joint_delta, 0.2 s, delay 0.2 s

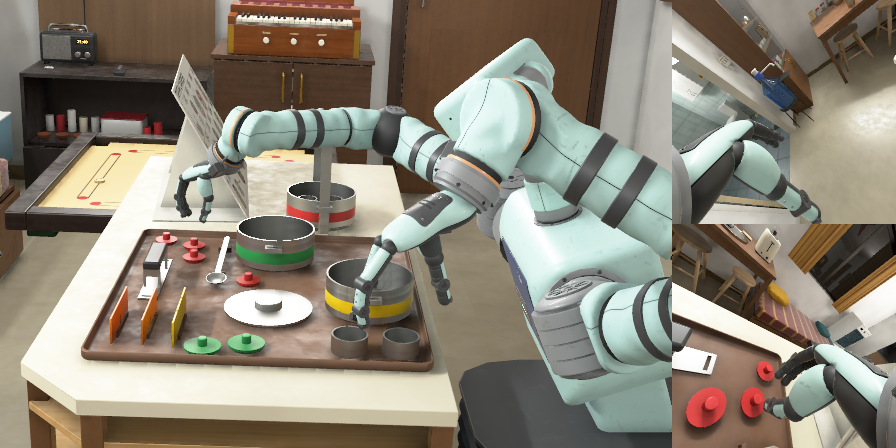R joints 105 82 -73 89 91 -92 97, 684 -392 73, 5 -4 -100, 82 -57 7, 26, tips 13 20 105, 20 59 105, 6 59 105. L joints 87 137 -29 117 144 -109 84, 387 430 267, 0 0 -100, -87 -50 0, 81, tips 13 10 103, 18 -89 104, 3 -90 105. Torso joints 83. Base. Camera 485 1281 640, -3 -94 -33, -100 2 5

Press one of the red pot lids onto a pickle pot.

R496501500502496506500501t500500500i500500500m500500500 B500500500
